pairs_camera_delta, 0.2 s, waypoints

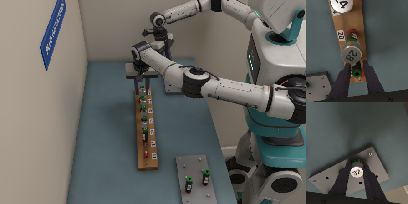R 76 -166 1668, 22 83 51, 57 -53 63, 31. L -48 -47 1470, -2 57 82, -100 5 -5, 31. Base. Camera 991, 0 -76 -65

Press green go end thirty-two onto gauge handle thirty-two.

R: position x=+0 y=-3 z=-3 rotation rx=+0.0 ry=-0.1 rz=+0.1 grip=-11 | L: position x=+0 y=-5 z=-5 | base forward=+0 left=+0 turn_left=+0.0
